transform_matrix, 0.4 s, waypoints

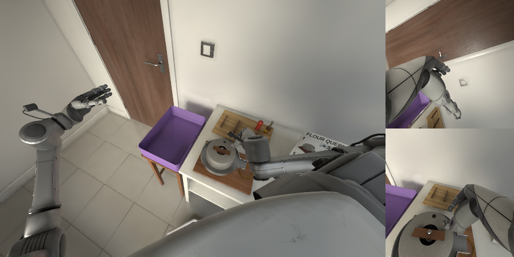R 401 -376 206, 33 18 -93, 49 -87 1, 14, tips 15 29 134, 16 72 135, 7 47 75, -11 43 69. L 676 96 445, 0 -99 17, -96 5 29, 104, tips 9 10 133, 25 -112 135, 7 -113 135, -11 -113 131. Camera 123 -31 815, 56 -25 -79, -41 -91 0
right matrix: 0.804 0.494 0.331 0.401 0.462 -0.869 0.175 -0.376 0.375 0.012 -0.927 0.206; gripper: 0.014; thumb: 0.015 0.029 0.134; index: 0.016 0.072 0.135; middle: 0.007 0.047 0.075; ring: -0.011 0.043 0.069
left matrix: 0.291 -0.957 -0.004 0.676 0.164 0.054 -0.985 0.096 0.942 0.286 0.172 0.445; gripper: 0.104; thumb: 0.009 0.010 0.133; index: 0.025 -0.112 0.135; middle: 0.007 -0.113 0.135; ring: -0.011 -0.113 0.131

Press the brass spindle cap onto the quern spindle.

right matrix: 0.897 0.123 0.424 0.419 0.132 -0.991 0.010 -0.516 0.421 0.047 -0.906 0.163; middle: 0.007 0.047 0.079; ring: -0.011 0.044 0.071
left matrix: 0.291 -0.957 -0.004 0.676 0.163 0.054 -0.985 0.095 0.943 0.286 0.172 0.445
